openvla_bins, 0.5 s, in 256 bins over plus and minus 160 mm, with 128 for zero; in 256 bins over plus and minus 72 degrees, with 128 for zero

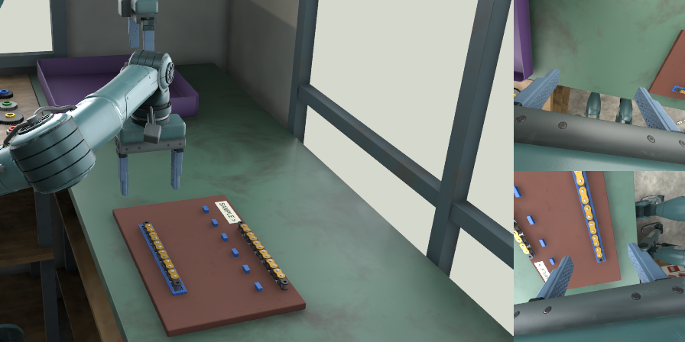R -187 23 1242, -7 90 43, -92 11 -38, 80. L -254 -266 1555, -7 90 44, 39 43 -82, 110. Base. Camera 727, 7 -90 -44

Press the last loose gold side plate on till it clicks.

123 117 134 128 128 129 254 128 128 128 128 128 128 255 128 128 128
